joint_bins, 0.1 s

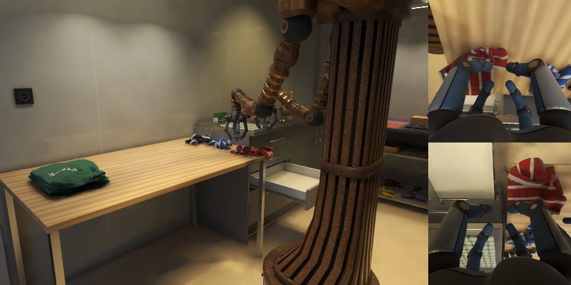R joints -21 9 32 113 -4 -115 -57, 583 -311 962, 10 0 -100, 72 69 7, 52, tips 0 -35 179, 36 0 179, 0 36 179, -36 0 179. L joints -27 31 -6 71 3 -101 -98, 673 -103 905, 1 0 -100, 65 76 1, 47, tips 0 33 179, 35 0 179, 0 -34 179, -34 0 179. Torso joints 530. Base. Camera -572 1440 1319, 67 -71 -22, -73 -68 0

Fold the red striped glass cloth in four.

129 128 128 127 128 128 126 57 128 129 128 126 128 128 128 126 128 129 128 128 128 130 127 124 129 130 124 49 128 127 128 126 128 128 128 129 128 129 128 128 128 128 128 128
